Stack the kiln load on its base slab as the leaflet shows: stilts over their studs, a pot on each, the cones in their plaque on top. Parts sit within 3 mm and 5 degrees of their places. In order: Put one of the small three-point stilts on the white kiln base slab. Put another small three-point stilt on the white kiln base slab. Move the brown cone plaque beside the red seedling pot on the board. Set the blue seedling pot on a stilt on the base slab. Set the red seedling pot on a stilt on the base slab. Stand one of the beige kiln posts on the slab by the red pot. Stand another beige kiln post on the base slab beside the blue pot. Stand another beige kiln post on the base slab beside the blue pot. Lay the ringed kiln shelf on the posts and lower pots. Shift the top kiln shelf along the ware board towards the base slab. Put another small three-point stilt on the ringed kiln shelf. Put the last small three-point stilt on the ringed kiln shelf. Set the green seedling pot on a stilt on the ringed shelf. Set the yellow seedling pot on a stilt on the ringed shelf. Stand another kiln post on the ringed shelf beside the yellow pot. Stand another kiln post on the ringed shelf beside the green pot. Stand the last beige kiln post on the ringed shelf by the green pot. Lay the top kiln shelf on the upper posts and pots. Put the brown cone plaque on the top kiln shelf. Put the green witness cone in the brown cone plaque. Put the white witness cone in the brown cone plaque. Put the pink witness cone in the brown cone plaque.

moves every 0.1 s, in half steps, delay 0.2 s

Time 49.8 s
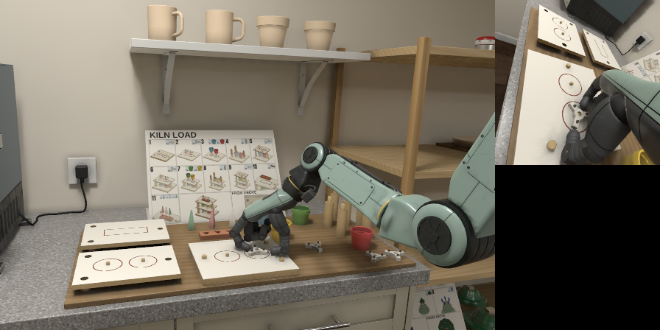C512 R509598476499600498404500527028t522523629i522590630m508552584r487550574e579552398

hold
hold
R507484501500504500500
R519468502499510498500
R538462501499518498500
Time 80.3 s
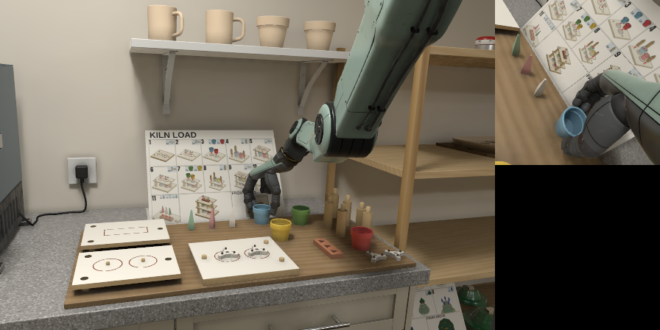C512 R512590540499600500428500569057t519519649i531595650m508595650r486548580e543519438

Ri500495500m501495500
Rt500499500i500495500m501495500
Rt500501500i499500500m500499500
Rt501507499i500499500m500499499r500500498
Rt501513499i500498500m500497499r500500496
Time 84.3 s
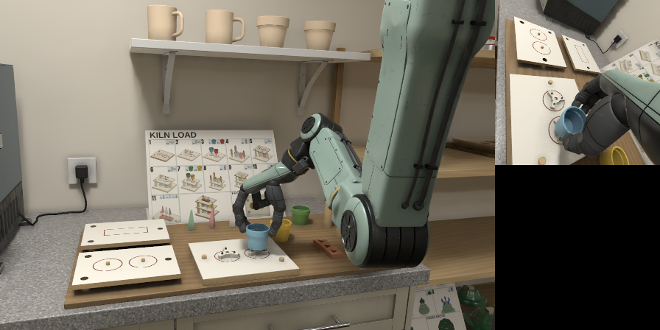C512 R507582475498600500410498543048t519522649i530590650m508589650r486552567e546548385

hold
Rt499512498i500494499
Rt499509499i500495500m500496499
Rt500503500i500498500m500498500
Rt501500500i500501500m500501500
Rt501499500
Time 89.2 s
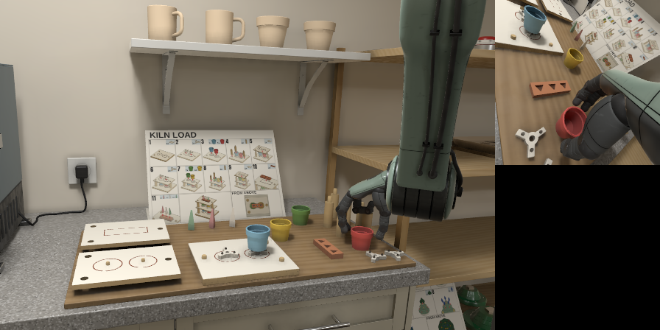C512 R575590498500600500415500553067t519513649i531599650m508599650r486548580e568538409

Rt500505500
Rt500505500i500495500m500495500
Rt500504500i500495500m501495500
Rt500504500i500495500m501495500
Rt500504500i500495500m500494500
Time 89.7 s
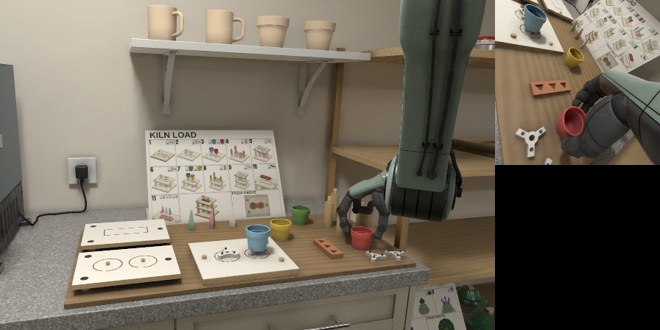C512 R575590498501600500415500553056t519518649i531593650m508593650r486548580e567538409

Rt500499500i500495500m500494500
Rt500503499i500499499m500499499
Rt501508499i499498499m500498499r500500498
Rt501514498i499497499m500497498r500500496
hold
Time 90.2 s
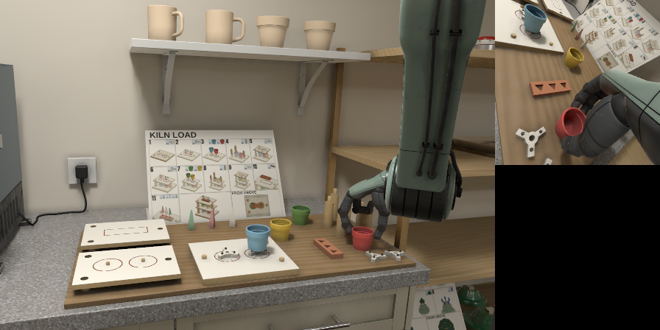C512 R575590498501600500415500553050t519520648i531589650m508589650r486548579e567538409

Ri500494500m500494499r500500496
Rr500500497
Rr500500497
Ri499494499r500501497
hold
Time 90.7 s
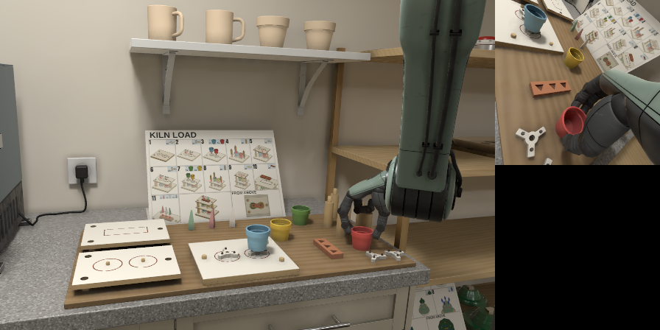C512 R575590498501600500415500553048t520521648i531589650m509589650r486549573e567538409

R499496498r500501497
R495480498
R487462497t500511499r500501497
R470458489
R448462481
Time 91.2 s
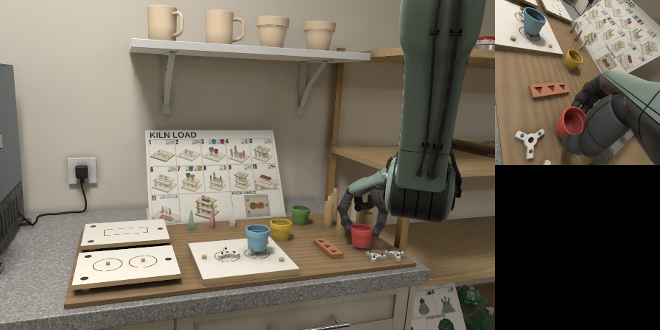C512 R574585498501600500415500553048t520521648i531589650m508588650r486550569e567538408

R427468476499502503500r500501499
R414472472499504503500
R407474466
R405472467500502500500
R403472468501504502500
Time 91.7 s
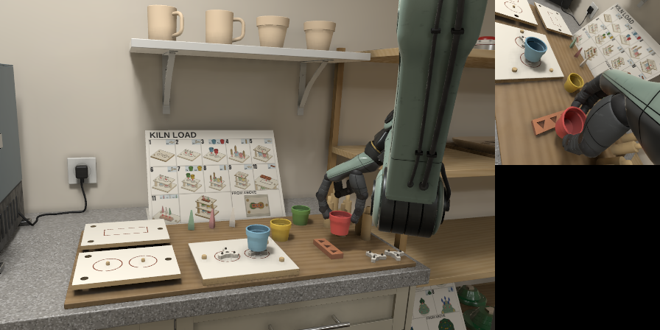C512 R553576491500600500416500555048t519521649i531589650m508588650r486551567e558543400

R403474468
R405474467499502503500
R406472469498502501500
R406472469499502503500
R406474469499504503500
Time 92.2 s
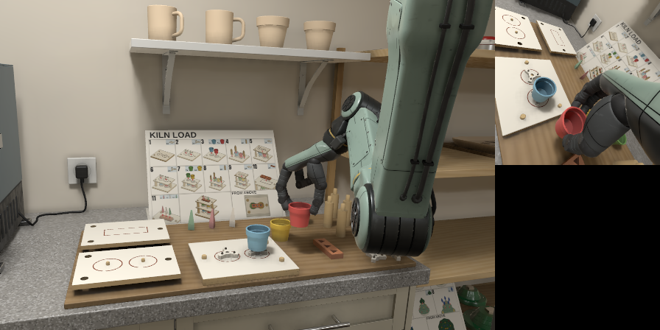C512 R526568482501600500418500557048t519521649i531589650m508588650r486551567e549546391

R405476467
R405480467501502502500
R408502468501502502500
R413526470499502503500
R435554479
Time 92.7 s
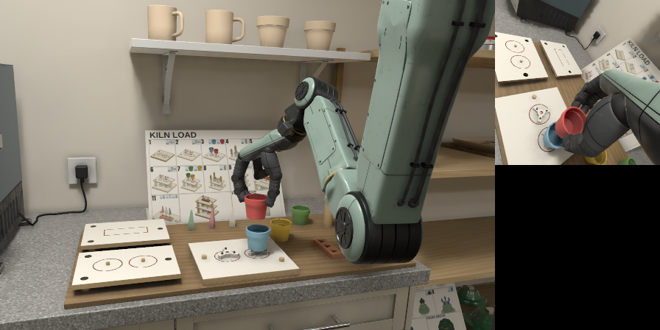C512 R500564474500600500420500560048t519521649i531589650m508588650r486551567e543548386

R460574487501502502500
R481566494
R496546497
R502524499
hold
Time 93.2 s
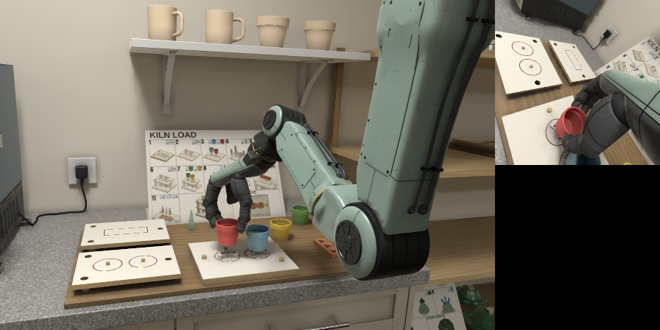C512 R489579470500600500421500561048t519521649i531589650m508588650r486551567e543549379

R500502500
hold
hold
R500504500
R500508500499500498500
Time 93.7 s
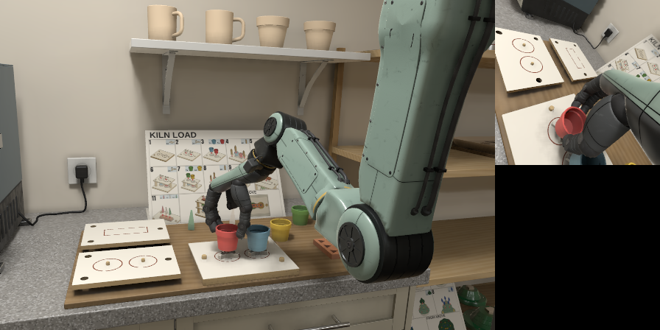C512 R489580470499600500421499561048t519521649i531589650m508588650r486551567e543549378

R498510501
R498508501
hold
hold
Rt500509499i500496499m500496499
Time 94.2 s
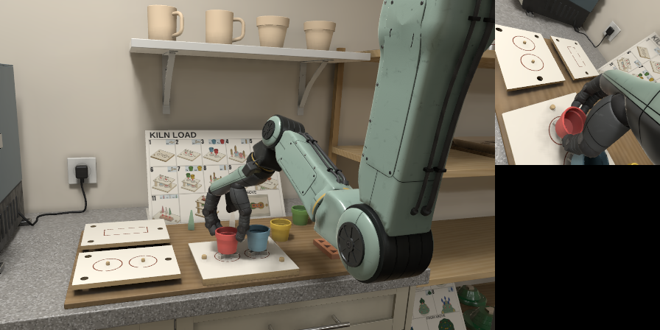C512 R489582470500600500421500561049t519520649i531589650m509589650r486551567e543549378

Rt500503500i500499500m500499500
R500502500t500499500i500501500m500501500
hold
Rt500499500i500501500m500501500
Rt500499500i500501500m500501500
Rt500497500i500503500m500503500
Rt500494500i500507500m500508500r500499503
Rt500493500i500508500m500509500r500499506
Rt500496500r500499506
Rr500499507
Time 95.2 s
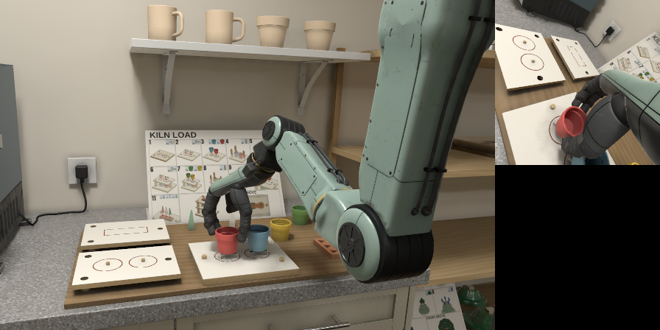C512 R489583470500600500421500561063t519514649i531597650m509597650r486550570e543549378

Rr500499506
Rr500499505
Rr500499503
hold
hold
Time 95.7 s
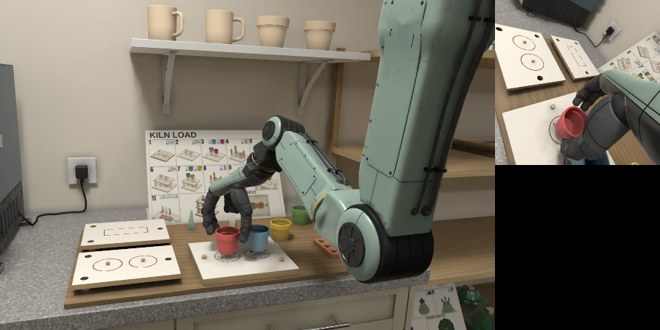C512 R489583470500600500420500561068t519513649i531599650m509600650r486549579e543549378

R503482501
R507462505
R522452513500506500500
R539452525500510500500t501502500i500498500m500498500
R556466535500512500500t501506500i500495500m500494500
R565484541500516500500t500509500i500491500m500491500
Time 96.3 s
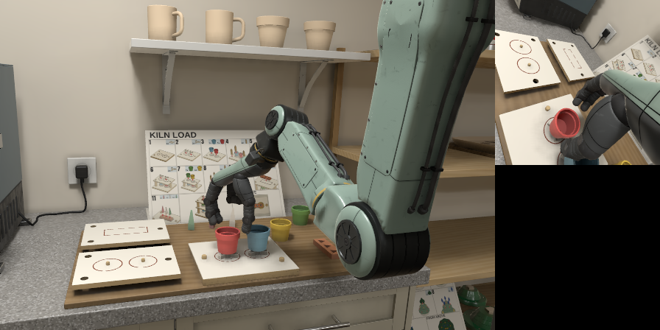C512 R493574472500600500422500563068t519513649i531599650m509600650r486548579e543548381

R575494547502518499500t500511500i500490500m500489500
R582496551502520499500t500511500i500489500m500489500
R584498551500520500500t500509500i500495500m500494500
R583500552502520499500t500502500i500495500m500495500
R583498552502520499500t500503500
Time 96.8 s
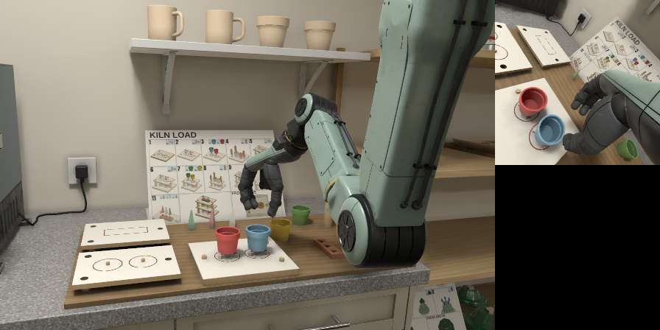C512 R513571485499600501434499575040t520526649i531586650m509585650r486548579e546547387

R584498551501520497500m500497499
R584498551502520499500t500501500m500499500
R582498551502520499500t500501500
R582496551502520499500m500501500
R583496552502520499500
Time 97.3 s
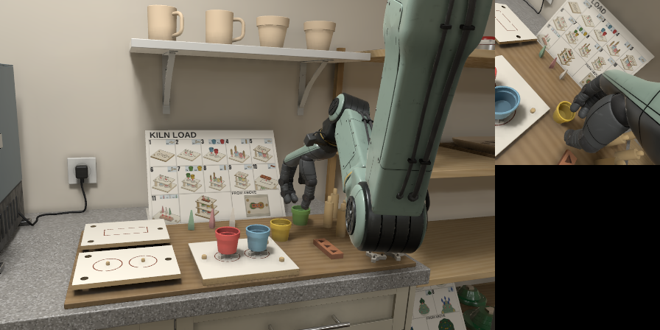C512 R537570499499600502449498586033t520530649i531582650m509582650r486548579e551545396

R584498551502520499500
R581498549502520499500
R568498542502518499500
R553502534502514499500
R536514522502508499500
